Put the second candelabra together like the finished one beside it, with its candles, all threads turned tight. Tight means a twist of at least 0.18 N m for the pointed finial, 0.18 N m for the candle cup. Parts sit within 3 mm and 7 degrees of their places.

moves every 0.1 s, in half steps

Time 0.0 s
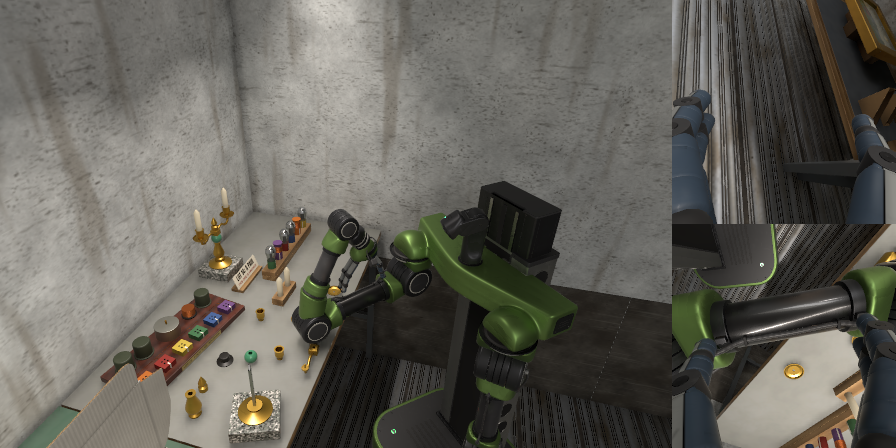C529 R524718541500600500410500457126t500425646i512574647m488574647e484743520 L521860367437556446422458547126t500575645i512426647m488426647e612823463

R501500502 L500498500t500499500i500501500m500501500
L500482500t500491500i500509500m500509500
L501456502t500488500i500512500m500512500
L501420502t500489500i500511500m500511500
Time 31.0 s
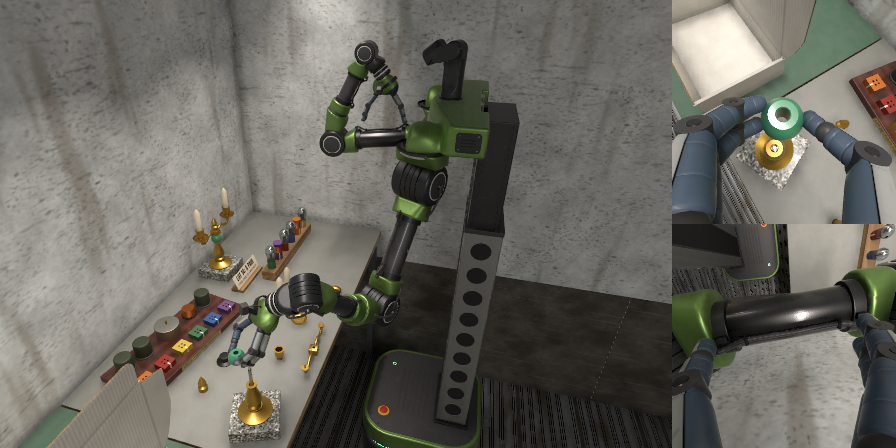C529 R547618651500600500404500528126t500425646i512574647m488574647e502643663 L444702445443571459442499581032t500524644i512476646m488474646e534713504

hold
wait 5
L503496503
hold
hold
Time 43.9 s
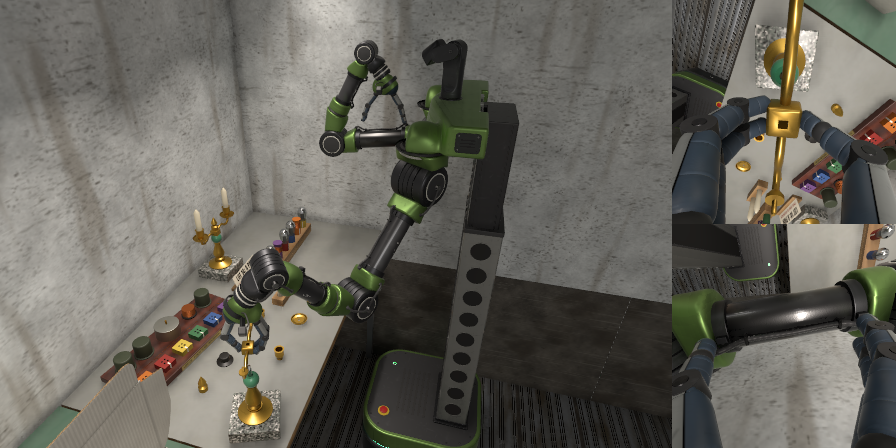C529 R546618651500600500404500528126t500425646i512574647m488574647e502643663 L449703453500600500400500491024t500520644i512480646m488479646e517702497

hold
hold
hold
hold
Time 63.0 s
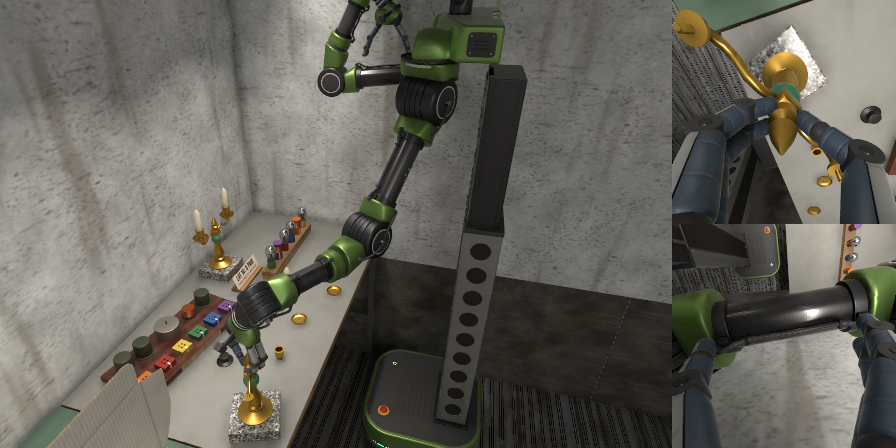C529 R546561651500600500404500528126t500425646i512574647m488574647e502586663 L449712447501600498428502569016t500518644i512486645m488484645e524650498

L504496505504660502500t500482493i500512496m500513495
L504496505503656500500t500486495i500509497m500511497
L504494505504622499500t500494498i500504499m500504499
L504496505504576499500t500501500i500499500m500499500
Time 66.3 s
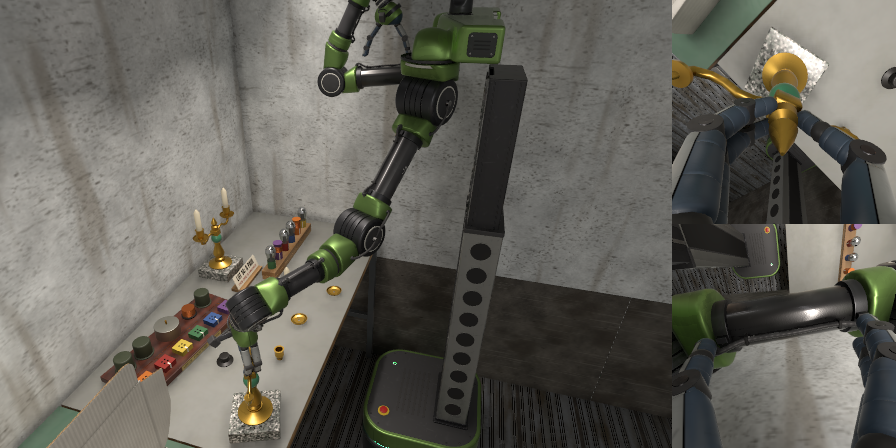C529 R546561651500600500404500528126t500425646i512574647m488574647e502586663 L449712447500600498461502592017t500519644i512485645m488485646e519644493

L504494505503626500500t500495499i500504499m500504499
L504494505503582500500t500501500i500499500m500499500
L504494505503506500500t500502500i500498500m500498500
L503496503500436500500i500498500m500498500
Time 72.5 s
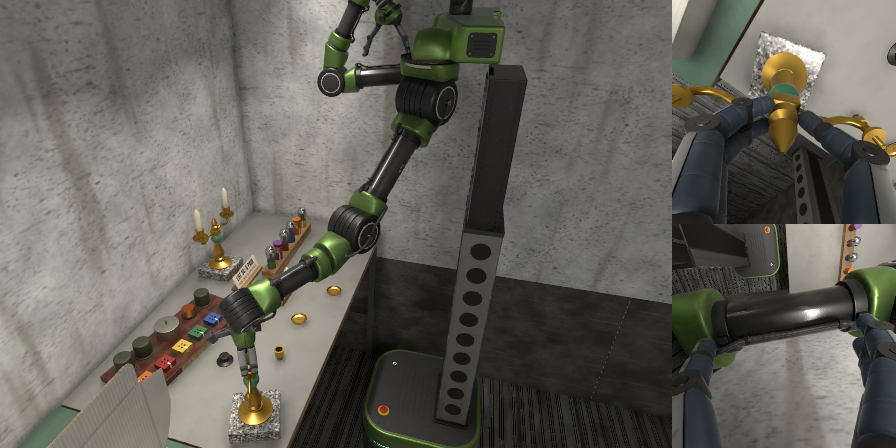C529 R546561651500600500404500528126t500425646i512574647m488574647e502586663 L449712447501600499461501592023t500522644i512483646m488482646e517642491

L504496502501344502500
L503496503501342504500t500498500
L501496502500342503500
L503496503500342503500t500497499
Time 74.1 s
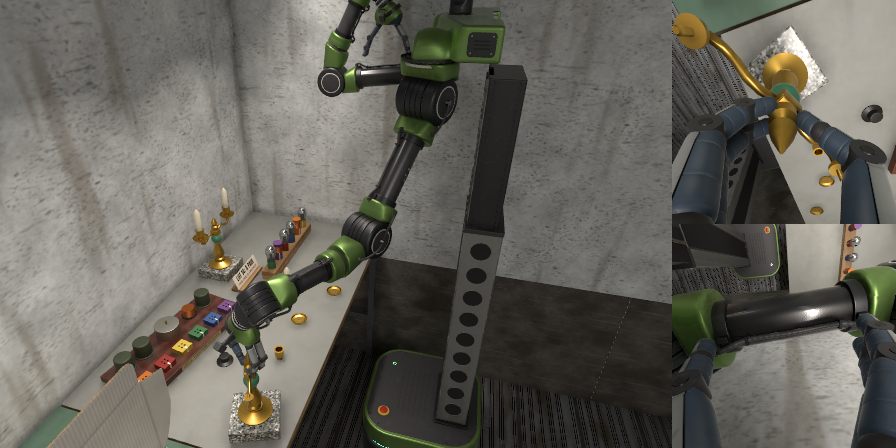C529 R546561651500600500404500528126t500425646i512574647m488574647e502586663 L449712447501600498429502570018t500519644i512485645m488484645e523648496

L504494505504660502500i500515494
L504494505506638501500t500490496i500508497m500508497
L504494505504598499500t500499500i500500499m500500501
L504494505503532500500t500501500i500498500m500498500
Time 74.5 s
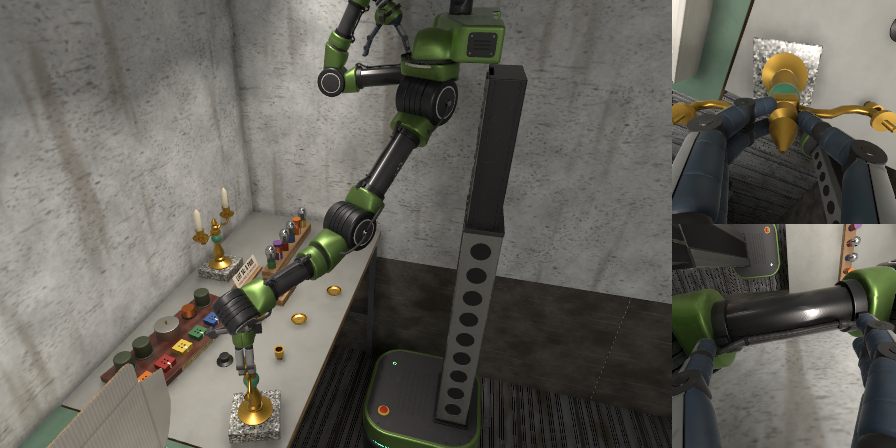C529 R546561651500600500404500528126t500425646i512574647m488574647e502586663 L449712447500600499495501600019t500520644i512484646m488484646e512636488

L503496503502458499500t500501500m500498500
L503496503500400500500
L503496503501364502500
L504496505501366502500t500499499
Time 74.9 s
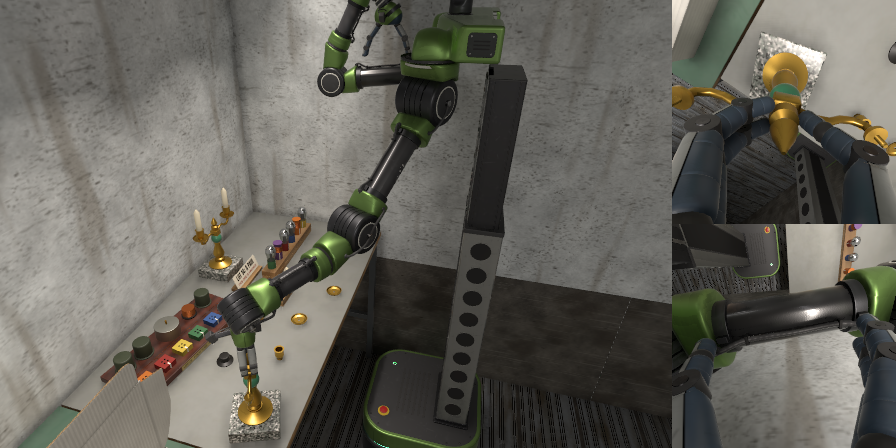C529 R546561651500600500404500528126t500425646i512574647m488574647e502586663 L449712447501600499463501593023t500522644i512483645m488481646e517642491

L504494505503390503500
L503496503503418503500
L503498503501436502500
L501498502501444502500
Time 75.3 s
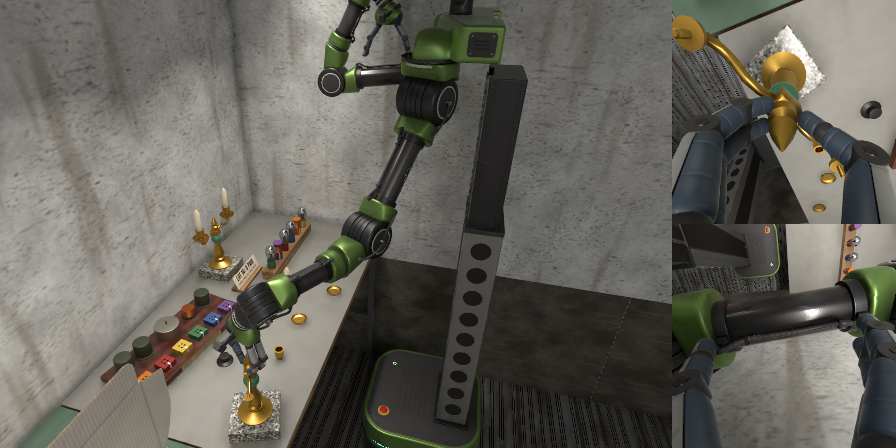C529 R546561651500600500404500528126t500425646i512574647m488574647e502586663 L449712447500600500421500562023t500521643i512483646m488481646e524649497

L503498503500446500500
L504498502500430500500
L504498502500402500500t500498500
L503498500498374501500
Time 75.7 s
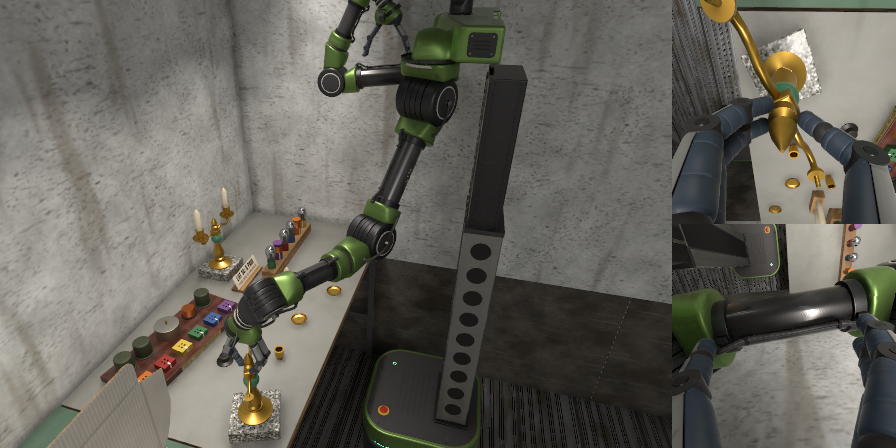C529 R546561651500600500404500528126t500425646i512574647m488574647e502586663 L449712447501600500405501530022t500521643i512483646m488481646e528653502

L503498500498354501500
L501496502498368504500t500499501i500501500m500502500
L501496502498406504500t500488496i500510497m500510497
L500496500498446504500t500477490i500518493m500518493
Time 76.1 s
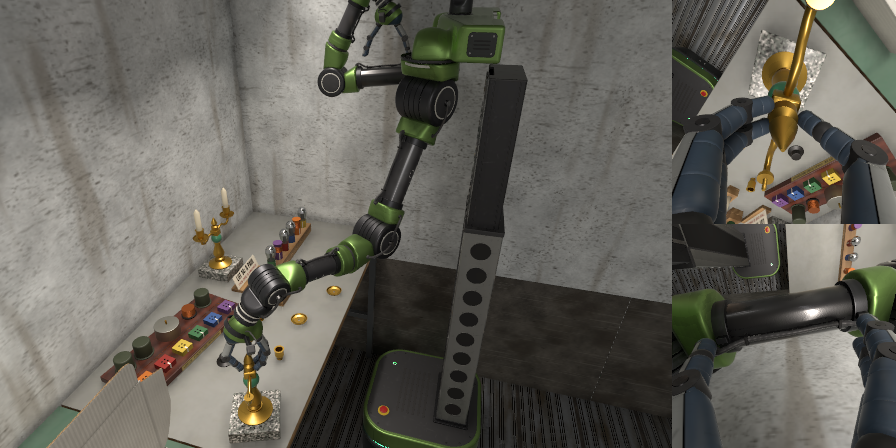C529 R546561651500600500404500528126t500425646i512574647m488574647e502586663 L449712447500600500407500463020t500520644i512483646m488483645e532657509

Lt500481492i500516494m500514495
Lt500483494i500515495m500512496
Lt500485494
Lt500483493i500516494m500514495
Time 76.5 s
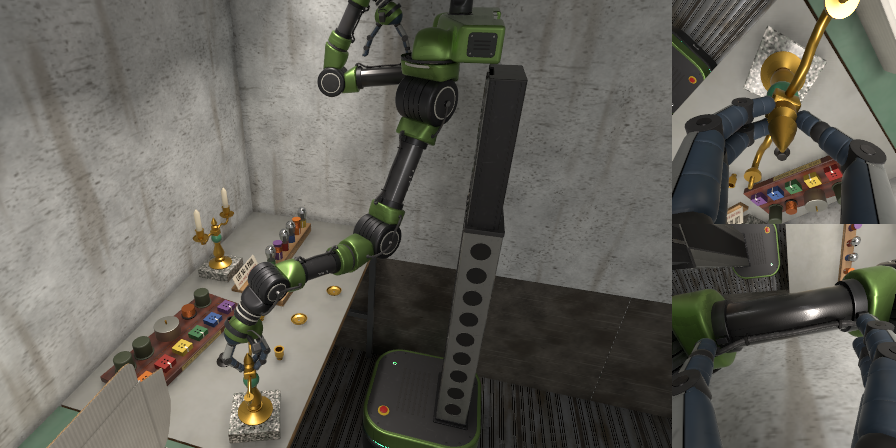C529 R546561651500600500404500528126t500425646i512574647m488574647e502586663 L449712447500600500412500453018t500519644i512483646m488484645e532658510

Lt500481492i500518493m500515494
Lt500479491i500519493m500516494
L503496500500524500500t500480491i500518493m500515494
L503496500500566500500t500481492
L503496503500606500500
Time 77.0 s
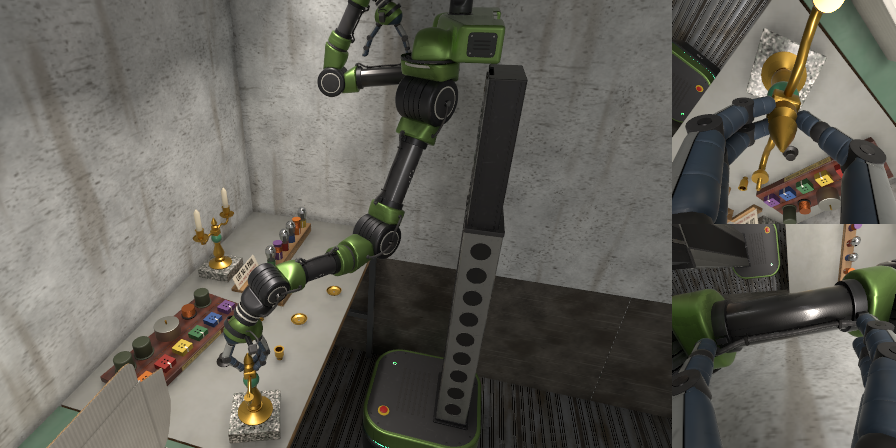C529 R546561651500600500404500528126t500425646i512574647m488574647e502586663 L449712447501600500405501469017t500518644i512484646m488485645e532657509

L503496503500636500500t500482492i500517493m500513495
L503496503500650503500
L501496502501658504500
L503496503503660503500
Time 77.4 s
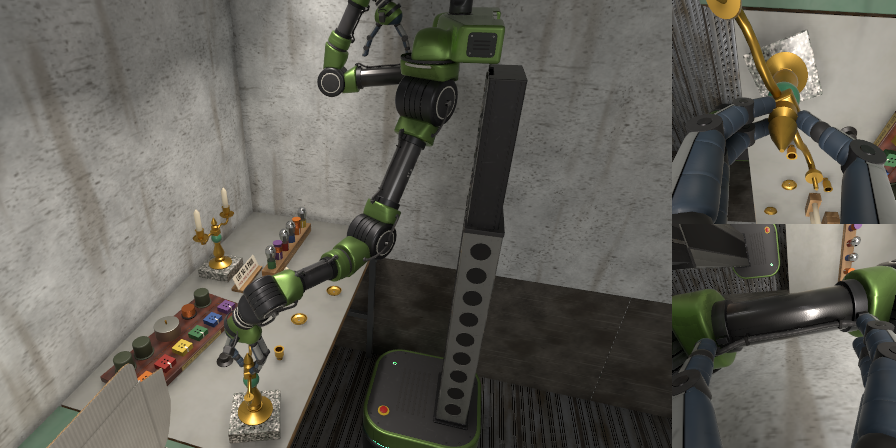C529 R546561651500600500404500528126t500425646i512574647m488574647e502586663 L449712447501600499410502543017t500519644i512484646m488485645e528653502

L503496503503660503500
L503496503504660502500
L503496503503660500500
L503494503503642500500t500490496i500509497m500507498
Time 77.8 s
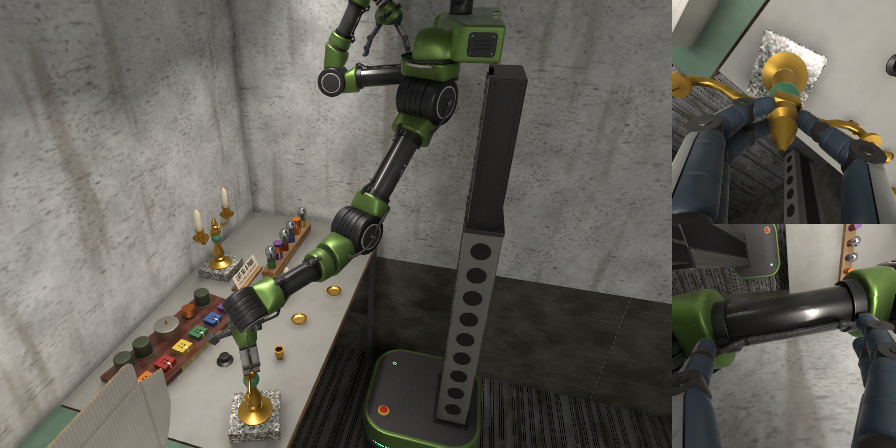C529 R547561651500600500404500528126t500425646i512574647m488574647e502586663 L449712447500600498471502596017t500519644i512484646m488485645e517642491

L503494503503602500500t500499500i500501500m500501500
L501496504503540500500t500501500i500498500m500498500
L503496503503466500500t500501500i500498500m500498500
L503498503502406499500
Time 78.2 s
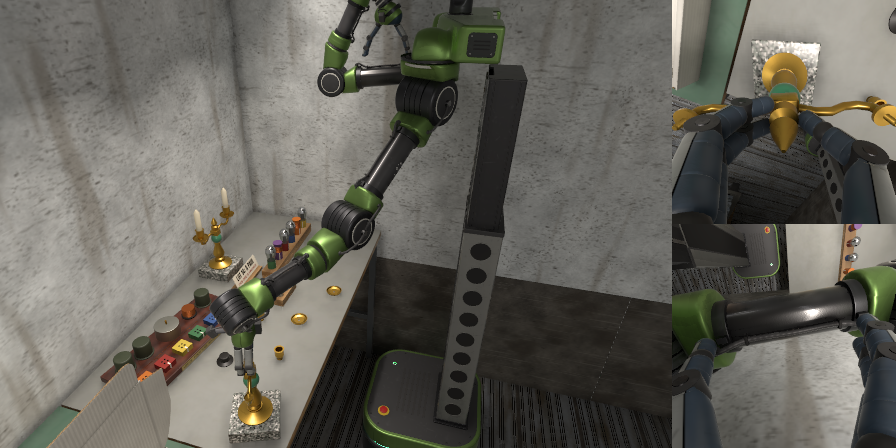C529 R546561651500600500404500528126t500425646i512574647m488574647e502586663 L449712447500600499490501599023t500522644i512482646m488483646e512636488

L504496502501368502500
L503496503501364502500
L504496505503386503500
L502496506503414503500
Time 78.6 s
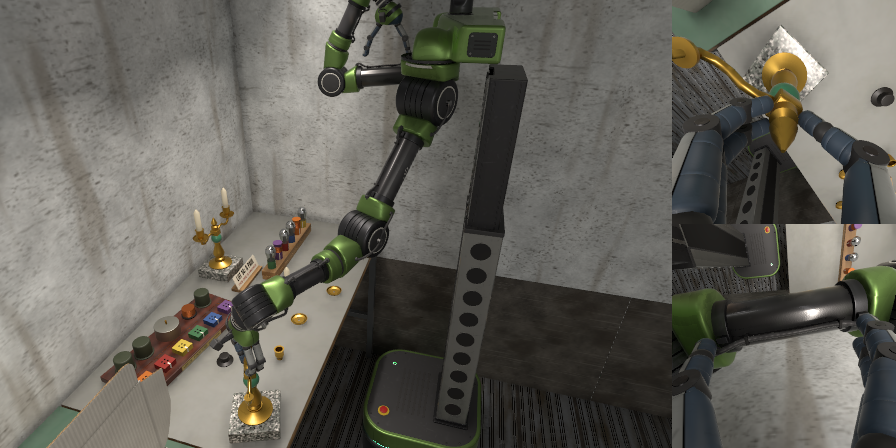C529 R547561651500600500404500528126t500425646i512574647m488574647e502586663 L449712447500600499431501572023t500522644i512482646m488482646e522647495

L503496503501434502500
L503498503501444502500
L501498502500446500500
L501498502500434500500
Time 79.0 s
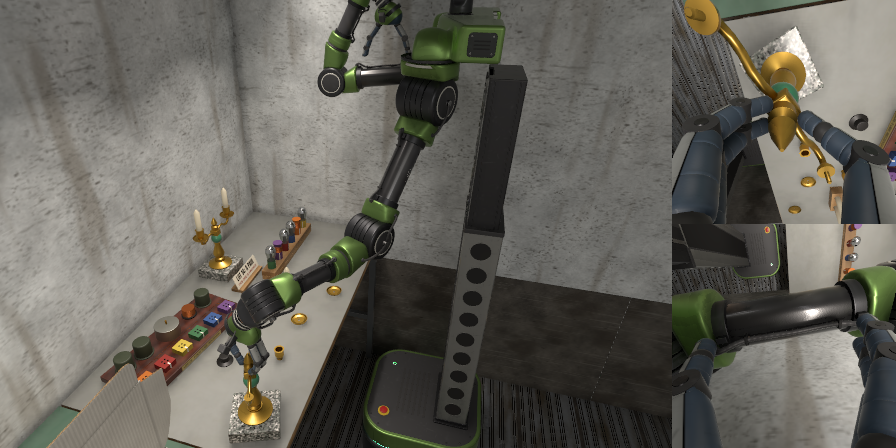C529 R546561651500600500404500528126t500425646i512574647m488574647e502586663 L449712447500600500412500547023t500521644i512482646m488481646e526651499

L504498502500404500500m500502499
L504498502500376500500t500498500
L504498502498356501500m500503499
L501496502497366503500t500500501i500501500m500500501
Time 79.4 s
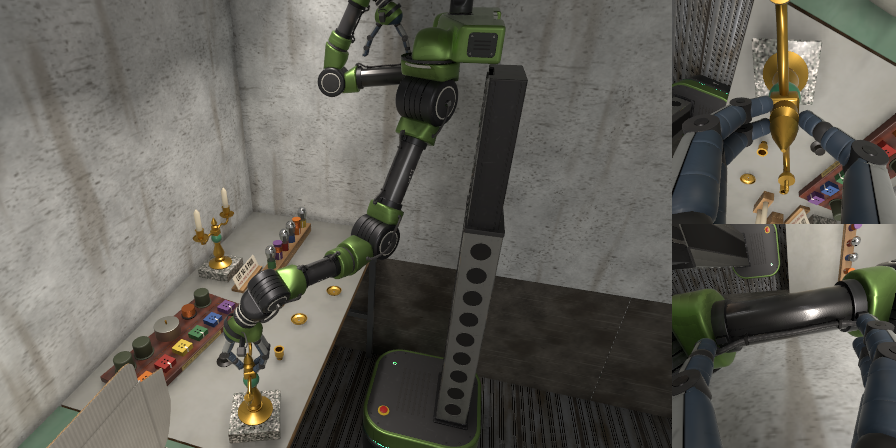C529 R546561651500600500404500528126t500425646i512574647m488574647e502586663 L450712447502600501401502486022t500522644i512482646m488483645e530656506

L500496500498402504500t500488496i500510497m500508498
L500496500498462504500t500477490i500518493m500516494
L503498500500534503500t500475488i500519492m500518492
L501496502500592500500t500481492i500515494m500515494
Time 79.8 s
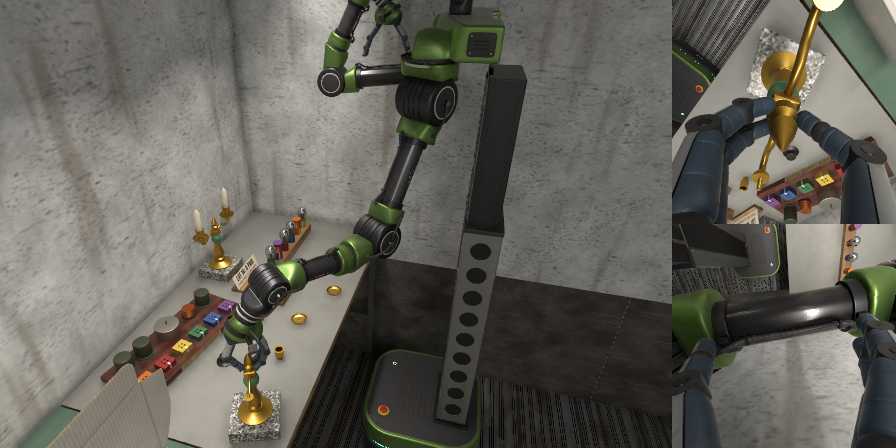C529 R546561651500600500404500528126t500425646i512574647m488574647e502586663 L449712447500600500405500468018t500519644i512484645m488484645e532657509

L501496502500630500500t500483493i500514495m500513495
L501496502500648503500t500481493i500516495m500515495
L501496502500658503500t500479491i500518494m500517494
L501496502501660504500t500478490i500518492m500517493
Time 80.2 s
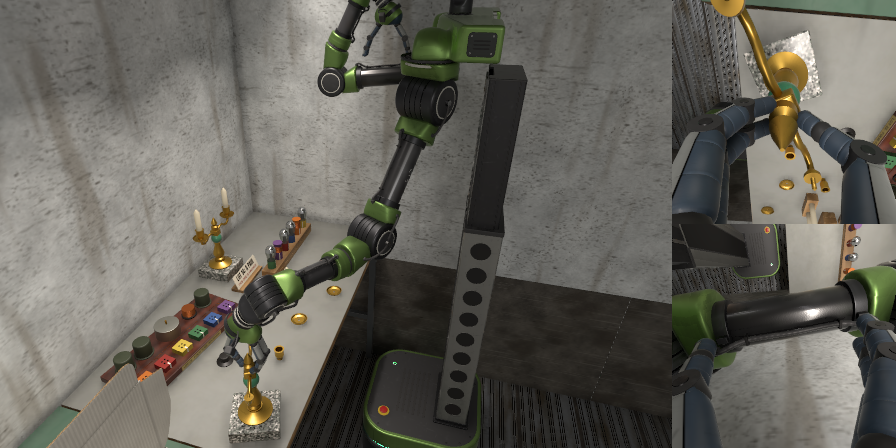C529 R546561651500600500404500528126t500425646i512574647m488574647e502586663 L449712447502600499409502541018t500519644i512485646m488485645e528653502

L501496502503662503500t500479491i500517493m500516494
L501496502504662502500i500516493m500515494
L501496502504662502500t500480492i500515494m500514494
L501494504504644502500t500488496i500509497m500509497
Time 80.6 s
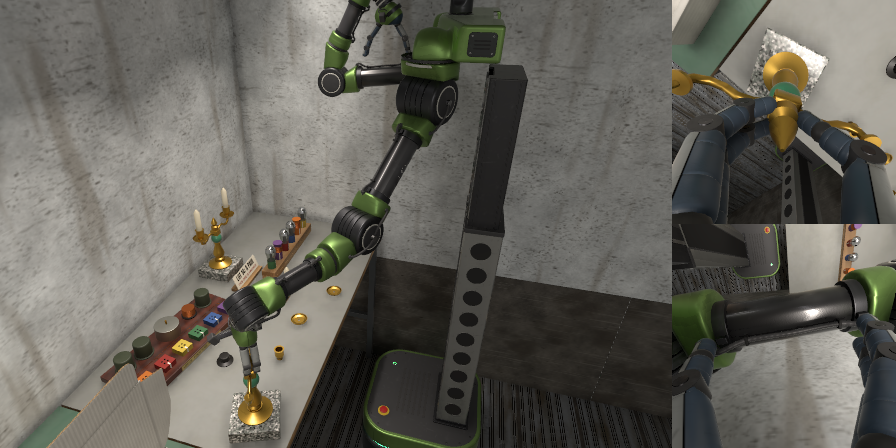C529 R547561651500600500404500528126t500425646i512574647m488574647e502586663 L449712447500600498469502595018t500520644i512485645m488485645e518643492

L501494504506602501500t500498500i500502500m500502500
L501494504506560501500t500501500i500499500m500499500
L501496504503530500500t500502500i500498500m500498500
L502496506503516500500
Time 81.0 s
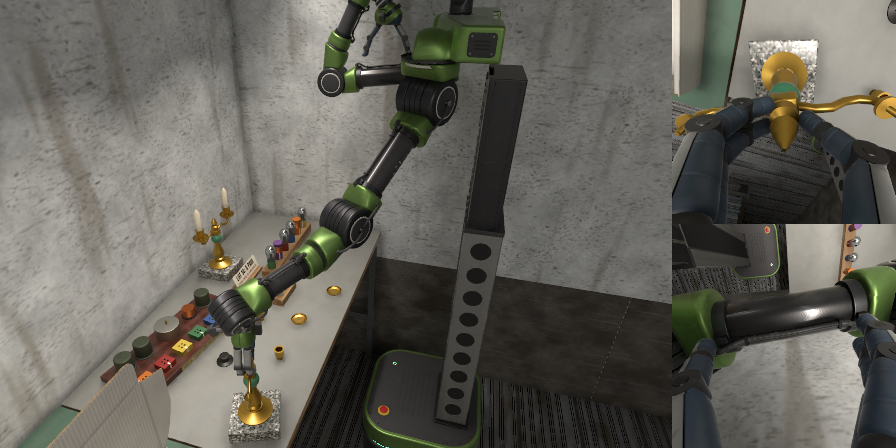C529 R546561651500600500404500528126t500425646i512574647m488574647e502586663 L449712447500600500504500600023t500523645i512483646m488483646e511634487

L504496505500510500500
L504496505500490500500
L503498503500444500500
L503498500500398500500t500497499
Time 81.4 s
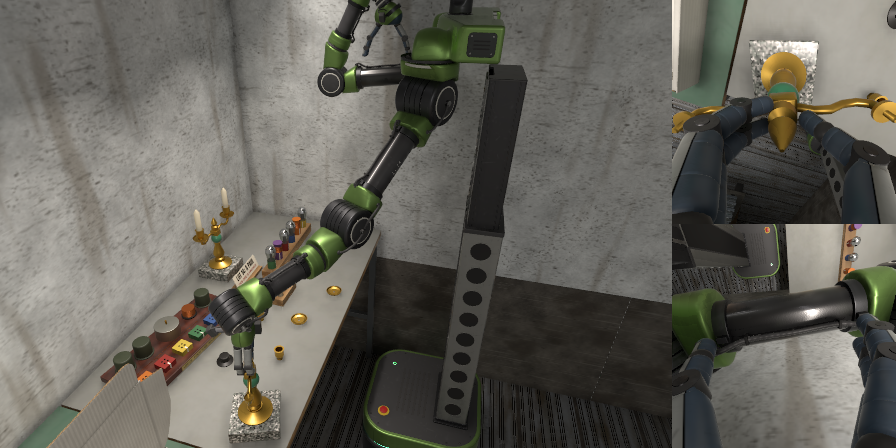C529 R546561651500600500404500528126t500425646i512574647m488574647e502586663 L449712447500600499492501600024t500522644i512482646m488482646e511635487

L503498500500364500500
L504496502501350502500
L503496503501344502500m500501499
L503494503501342504500t500498500
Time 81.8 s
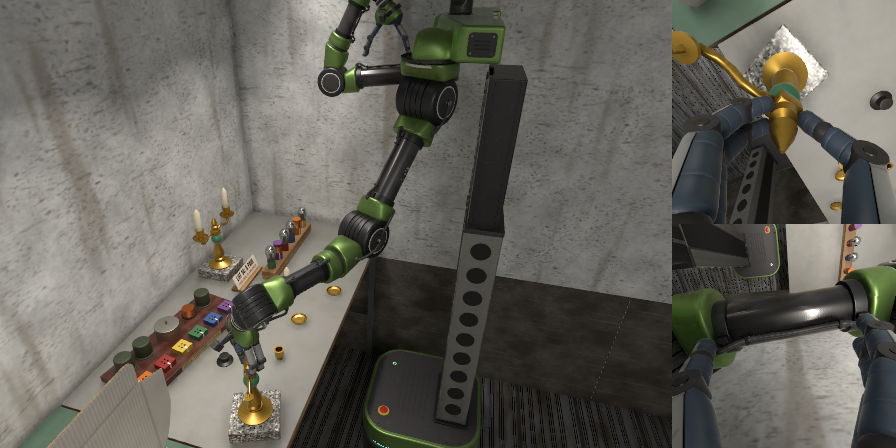C529 R547561651500600500404500528126t500425646i512574647m488574647e502586663 L449712447501600499425501566022t500521644i512482646m488482645e522647495

L503496503500342503500
L503496503500342503500m500501500
L501496502500342503500
L500496500499358506500t500502501i500499500m500498501
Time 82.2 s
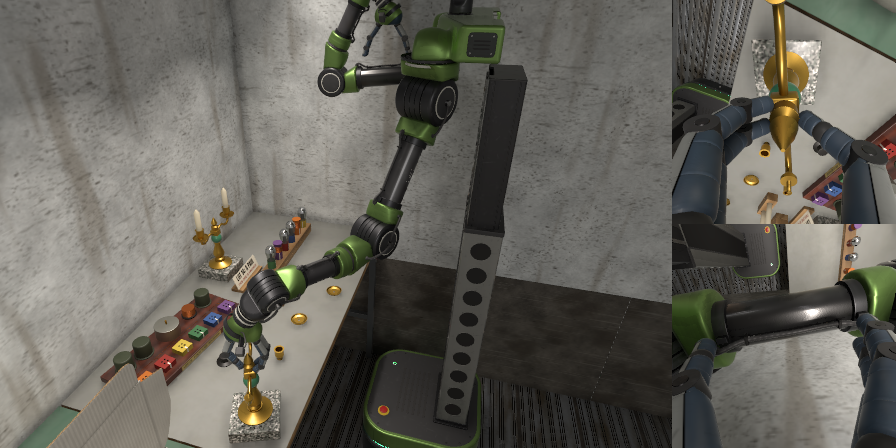C529 R546561651500600500404500528126t500425646i512574647m488574647e502586663 L450712447502600500401502489022t500521644i512482646m488482645e530655506

L500496500498396507500t500493498i500506498m500504499
L500496500498436504500t500482493i500515495m500512496
L501496502t500475489i500519493m500518493
Lt500483493i500513495m500514495
